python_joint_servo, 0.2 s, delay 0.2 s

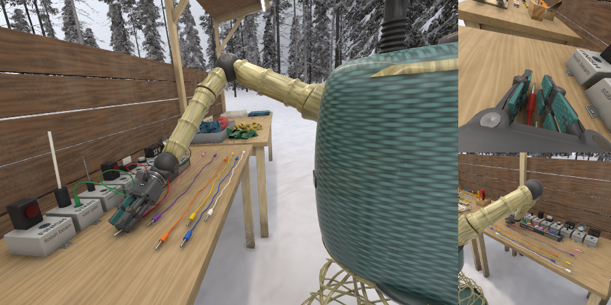R joints 120 21 38 109 82 -18 23, 732 124 32, 21 86 -47, 97 -25 -1, 22. Torso joints 494. Base. Camera 251 591 368, 28 -92 -26, -96 -26 -9
arm.servo_j([2.095, 0.366, 0.666, 1.909, 1.440, -0.306, 0.401])
arm.gripper.move(0.022)
torso.move(0.494)
base.move(0.000, 0.000, 0.000)

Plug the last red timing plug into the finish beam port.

arm.servo_j([2.112, 0.374, 0.640, 1.925, 1.443, -0.327, 0.394])
torso.move(0.493)
